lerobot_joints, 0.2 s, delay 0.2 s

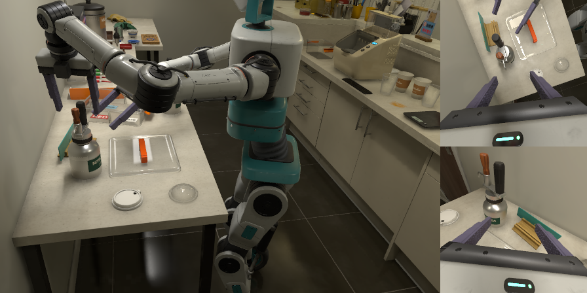R joints 58 30 -73 99 -137 39 24, 579 47 939, 55 64 -54, 76 -66 0, 124. L joints 97 48 -75 74 -80 102 -53, 542 289 1095, 4 -24 -97, -99 -13 -1, 91. Torso joints 387. Base. Camera 73 1150 1521, 6 -86 -50, -99 -11 7
{"right_j1.pos": 57.8, "right_j2.pos": 29.8, "right_j3.pos": -72.9, "right_j4.pos": 98.8, "right_j5.pos": -137.4, "right_j6.pos": 39.0, "right_j7.pos": 24.0, "right_grip.pos": 97, "left_j1.pos": 96.6, "left_j2.pos": 47.9, "left_j3.pos": -75.2, "left_j4.pos": 74.0, "left_j5.pos": -79.7, "left_j6.pos": 101.6, "left_j7.pos": -52.7, "left_grip.pos": 71, "t1.pos": 387.2, "forward.pos": 0.0, "left.pos": 0.0, "turn_left.pos": 0.0}

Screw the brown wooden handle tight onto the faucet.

{"right_j1.pos": 59.1, "right_j2.pos": 35.3, "right_j3.pos": -68.6, "right_j4.pos": 103.3, "right_j5.pos": -139.9, "right_j6.pos": 52.4, "right_j7.pos": 34.0, "right_grip.pos": 97, "left_j1.pos": 92.9, "left_j2.pos": 69.3, "left_j3.pos": -71.4, "left_j4.pos": 92.2, "left_j5.pos": -76.9, "left_j6.pos": 88.8, "left_j7.pos": -24.7, "left_grip.pos": 97, "t1.pos": 388.8, "forward.pos": -0.2, "left.pos": 0.0, "turn_left.pos": 0.0}
